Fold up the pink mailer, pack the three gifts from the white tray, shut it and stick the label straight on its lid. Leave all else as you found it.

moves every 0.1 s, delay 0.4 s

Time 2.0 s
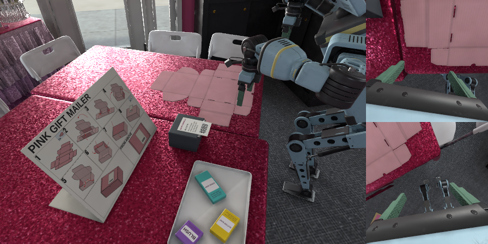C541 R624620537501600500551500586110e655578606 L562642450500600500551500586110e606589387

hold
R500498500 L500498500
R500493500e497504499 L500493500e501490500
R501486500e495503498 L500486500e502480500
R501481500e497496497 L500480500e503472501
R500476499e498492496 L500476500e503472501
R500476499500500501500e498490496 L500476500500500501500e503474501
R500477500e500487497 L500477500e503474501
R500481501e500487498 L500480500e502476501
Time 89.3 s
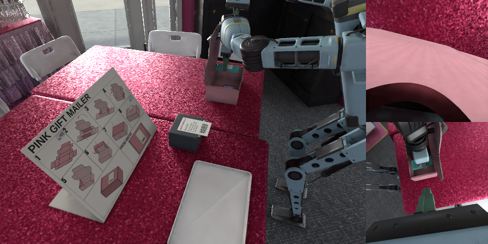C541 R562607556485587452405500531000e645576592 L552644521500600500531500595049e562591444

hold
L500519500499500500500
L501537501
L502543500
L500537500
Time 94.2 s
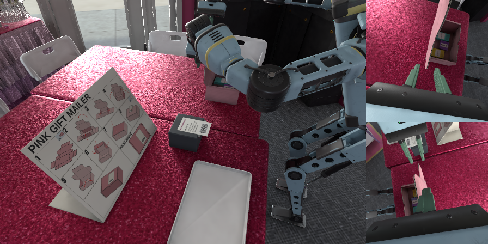C541 R524598502485587452405500531000e605566549 L521615470515586548595500469036e552585379

L504529514500500500478
L505528514
L503516509
L501507503
L500502501
hold
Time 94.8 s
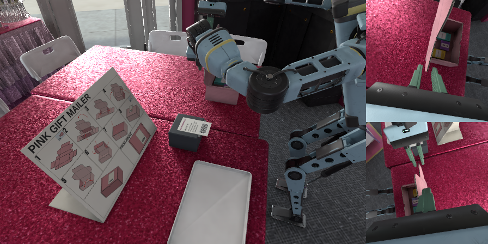C541 R524598502485587452405500531000e605567549 L522622474516586548595500469014e552590382

L500500500500500500486
L500500500
hold
hold
hold
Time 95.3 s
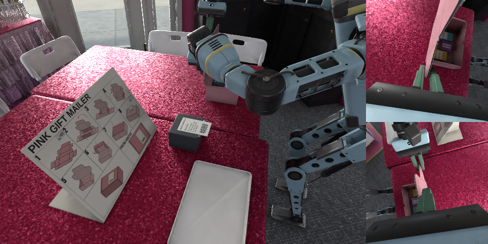C541 R524598502485587452405500531000e605566549 L522625476515586548595500469013e552591382

hold
R509499496e506498511
R519498492
R524500492
R525505491
R525512492
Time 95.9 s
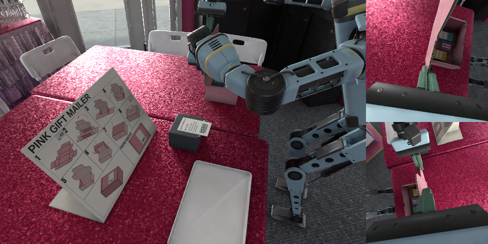C541 R525598501484587452405500531000e605566551 L522625476516586548595500469002e552590382

R523519492
R519529495 L499500499499499498500
R514535497
R508534500
R502528501e503511503
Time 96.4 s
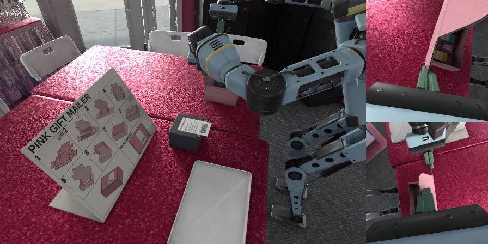C541 R539603496484586452405499531000e611570561 L523625476515586548595501468002e553591382

R498524502
R495522503
R493520504
R492518503
R491515503
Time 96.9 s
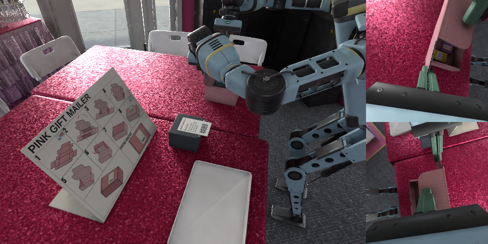C541 R541615495484586452405499531000e613578564 L523625476515586548595501468002e552591382

R495511502
R511500502
R528489503500500500510
R534476509500500500508e520489528
R531468517500500500506e520483527
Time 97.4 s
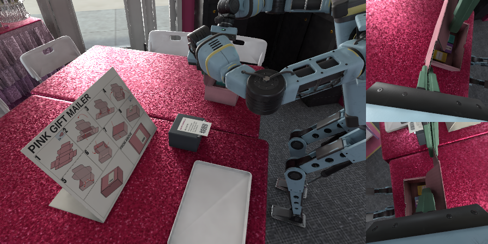C541 R538622497485586452405500531000e612581562 L522625476515586548595500469002e552591382

R525467527e522483527
R521472535500500499508
R513478542
R505485547500500500508
R497493550
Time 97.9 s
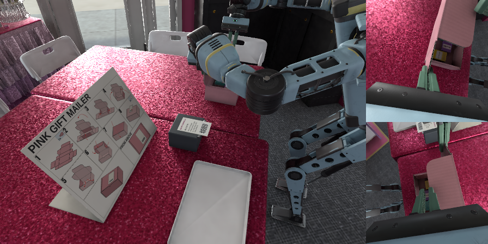C541 R554609505484586452405500531010e622576575 L522625475516586548595500469002e552590382

R492499550500500499506
R490502550e508497506
R489505548500500500507
R488513545
R486525539
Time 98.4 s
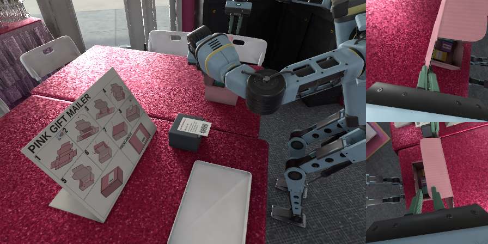C541 R555603528484586452405500531029e632574584 L522625475516586548595500469002e552590382

R485535527
R487538516
R492526507
hold
hold
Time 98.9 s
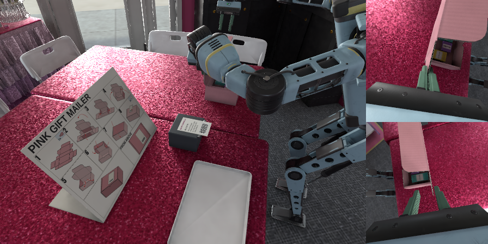C541 R548615550484586451405500531036e632577584 L522625475516586548595500469002e552590382

hold
R498511494501500500490
R496521489500500500476e495507496
R496521488
R497512493
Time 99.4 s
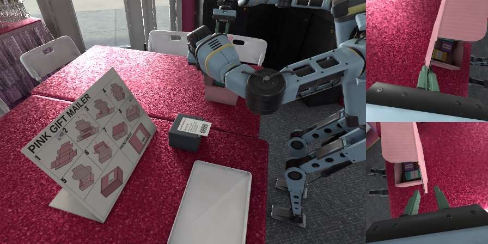C541 R546620551484586452405500531035e631580583 L522625475516586548595500469002e552590382

R499506496
R500502499
hold
R500499501500500500488
hold
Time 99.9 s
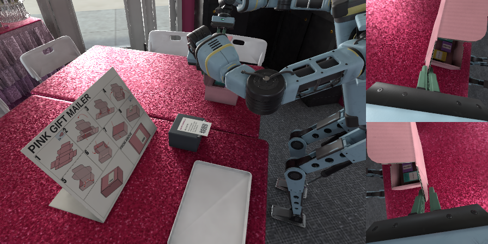C541 R545627547484586452405500531012e630583581 L522625475516586548595500469002e552590382

R500500500
hold
hold
hold
R504500498501512500500 L504500499500489500500
R508500496501523501500 L508500499499478500500e505497481
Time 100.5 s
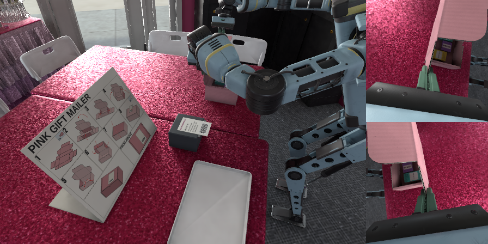C541 R545627547485586452405500531002e630583581 L522625475516586548595500469002e552590382

R510500494500527501500 L512499499499473500500
R509500493500527500500 L512500500499472499500
R508501492500527500500 L511501501499473499500
R507501492500527500500e513494509 L510501502499473499500
R507500492500527500500 L511500503499473499500
R506500491500527500500 L511500504499473498500
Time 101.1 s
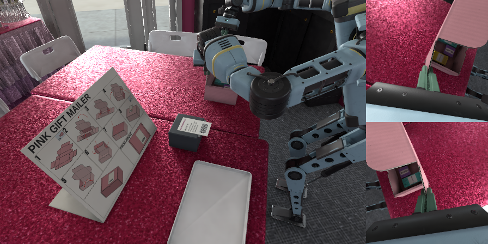C541 R549627545468586461423500563002e640584588 L527625475497586551600501505002e555590374

R504500491500527500500 L510500506498473498500
R503500491500527500500 L509501506498473498500
R502500490500527500500 L508501507499473498500e494502523
R501500490500527501500 L508501507499473498500
R500500490500527501500 L507501508499473499500
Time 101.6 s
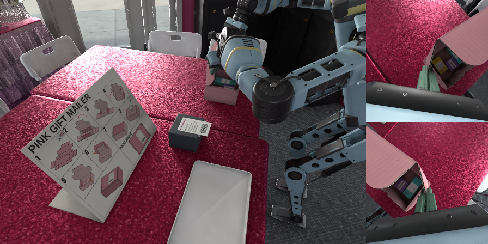C541 R552627540453586481463500593002e643582590 L532625477472586543585501553002e554592376

R499500490500528501500 L507502509499473499500
R498500490500528501500e476501483 L506501509499473498500
R499501491500526502500 L506502508499474499500
R504504493502516509500 L509506503502483506500
R511508496505506516500 L512510497504494514500
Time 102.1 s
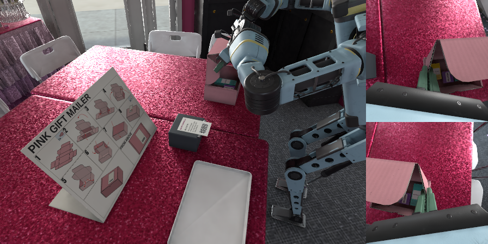C541 R553627535450587504507500600002e635584585 L536625481456586527553500585002e552594391

R515511496507501520500 L514512494505499519500e504511493
R514512497507501520500 L514514494505500519500e505511494
R513514497506501520500 L512515494505500519500e506514497
R512514497506500520500 L511515494505499519500e507516500
R512516497506500520500 L511517495505499519500e508518502
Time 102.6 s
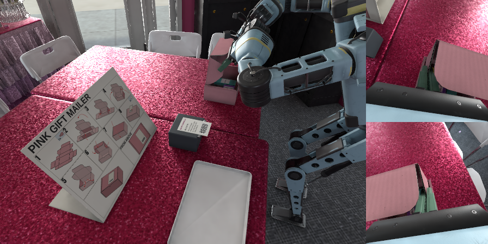C541 R555629531440577522536501593002e632589582 L540627483438576518527499596002e553599399

R511516498506501520500 L510517495505499520500e509517504
R510517498506501520500 L508518496504500520500
R508517498506501518516 L507517496504500518500
R506512499503500511500 L505512497502499511500
hold
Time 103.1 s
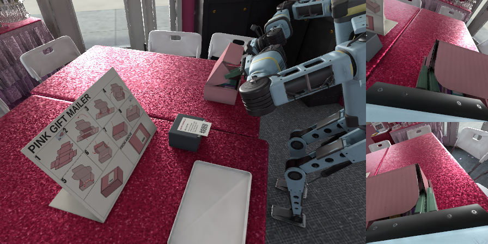C541 R561637529417546530535503594002e639601581 L547634481415546526527496596002e556607398

L500501500500500501500
R503500499
R519495494501500499500e502500501
R533491491500499499500e507499505
R526489504492497494500e518487518
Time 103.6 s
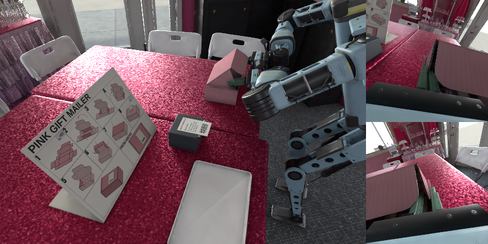C541 R564642528409525533535504594018e642608579 L549640479407526527527496596002e559612400

R510488519483496488496e529472531 L500500501
R499484524480495485500e531460533
R496481519481494484490e527456528
R492477513483494483500e518456520
R490475507484494483494e510459514
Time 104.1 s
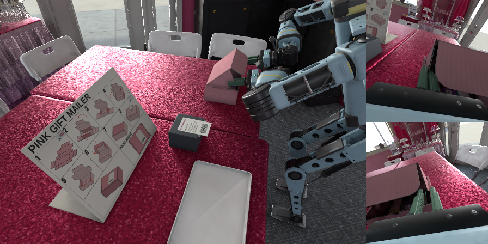C541 R574638528410534528532509594018e649603587 L549640479407526528528496596002e559612400

R487476502486494482500
R485479499487494481500
R481481490491493479500 L500500500
R476487479496493476500
R473494468500493477500e442478472
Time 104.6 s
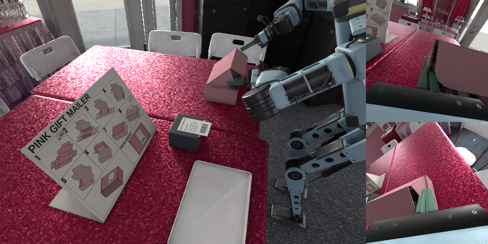C541 R569625536426567501529532590000e657581596 L549640480407526528528496596002e559612400

R474501461501494482500e443486466
R478508458501497489500e452496466
R481514456e460504467
R486513465500500499500e473506475
R494507483
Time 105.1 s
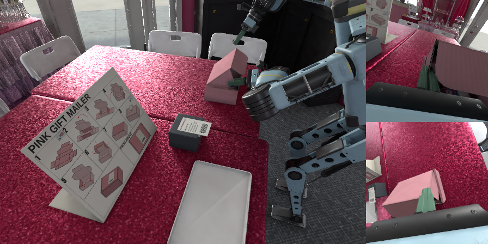C541 R558619526453588488530528591000e634568586 L549640480407526528528496596002e559612400

hold
hold
R500500500
R500503498 L500500500500500500514
R502507496
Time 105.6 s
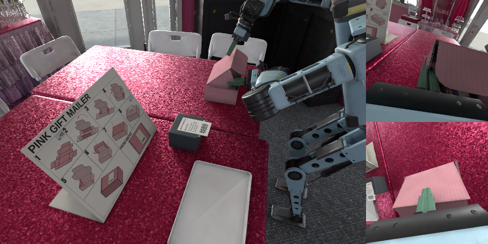C541 R551624510460591488530525592000e622570575 L549640480407526528528496596002e559612400

R503508496 L500500500500500500512
hold
L509497497
L525492491499499501500e510515499
L538489490498500499500e520530497
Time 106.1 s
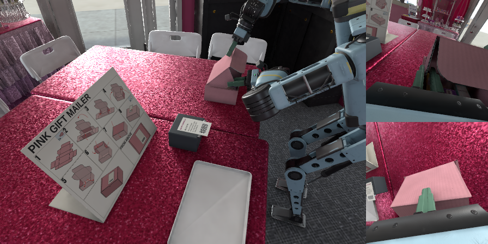C541 R551625509460591488530526592000e622571575 L549640480407526528528496596020e559612400

L544489494496501495500e534545494
L540491504495502494497e545550502
L532494520497501496500e544543518
R503505499 L525498535499501499494e541533532
R510513497 L520501543e541527537
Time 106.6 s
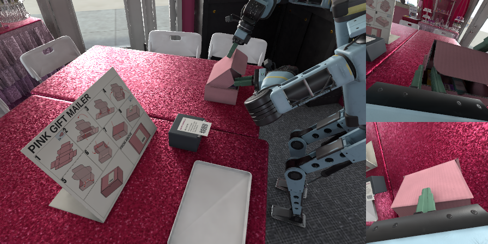C541 R551626509460591488530526592000e621571575 L560636476408528527528498596019e568624398

R512517497 L508503538500500500500e537521527
R508511498 L486504524e526514509
L474505512e514508495
L478507505500501500500e507505493
L485505504e503502495
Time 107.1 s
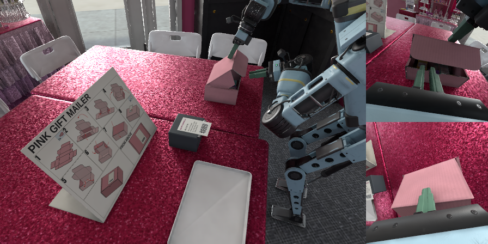C541 R554629508460591488530526592000e622573576 L575635491410534527529500596013e590641412

L486503504
R502504500 L488503503
R505510499 L496507500
R508516498 L502511499
R507517498 L505514498
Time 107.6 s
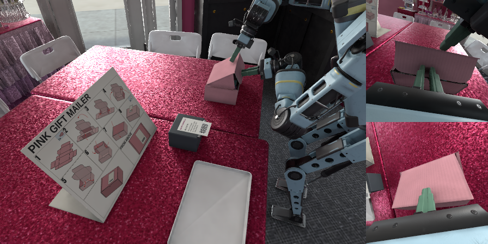C541 R555631508459591488530526592000e622574576 L565637497410534527529500596013e594643411

R506517499 L513509494
R504515499 L528498486
R504514499e501505500 L534491475e531513482
R503516499e501506500 L523491464e533513468
R503517500e501508499 L509495466e519506468
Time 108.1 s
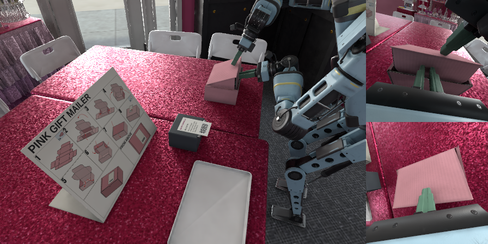C541 R558637507460591488530526592000e623578576 L566642496410534527529500596013e596645408

R502517500e501509499 L502498481499500501500
R501514500e501508499
R500513500e500507499 L500500500500500500500
R500510500
R500507500
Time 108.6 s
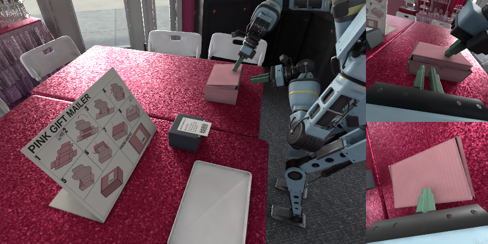C541 R560645506460591488530526592000e624582576 L576638482410534527529500596013e606649396

R500505500
hold
hold
R500499500504493500500 L490501491492504507500
R500494501509485500500 L481502482483509514503
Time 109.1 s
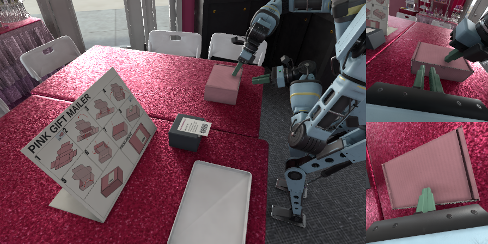C541 R560649506459591488530526592000e624584575 L576638481410534528529500596013e606649396

R499490501512482500500 L477503477480511516500
R498487501512482500500 L479503477480511516500e472479462
R497489504511482500500 L479502478480510516500e472476463
R496491507511482500500 L478502478480510516503e476473463
R495493509511483500500 L478503478480511516500e479471462
R494495510511483501500 L479503477480511516500e482469463
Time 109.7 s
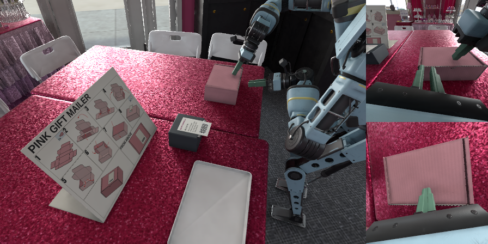C541 R560646506461592492511513599000e621578574 L569639474408523532537528588016e596642382

R494496510511482501500 L478502477480510516500e485468465
R493495511511482500500 L478502478480510516503e487466467
R493496511511483500500 L479503478480511516500e490466469
R493495510511483500500 L479503477481511516500e493466471
R494495510511482500500 L480503476481511516500e496466473
